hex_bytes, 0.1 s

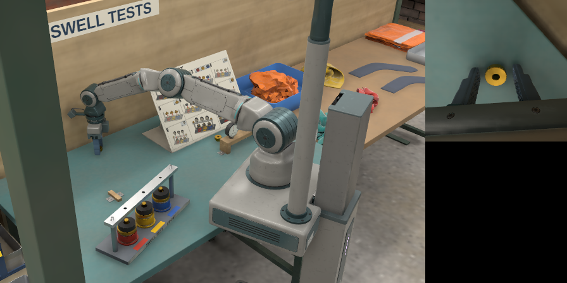R -410 1112 1738, 0 100 0, -1 0 100, 45. Base. Camera 1967, 1 53 85, 100 -2 0

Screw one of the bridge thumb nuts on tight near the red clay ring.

800800800800800800D8C800800800
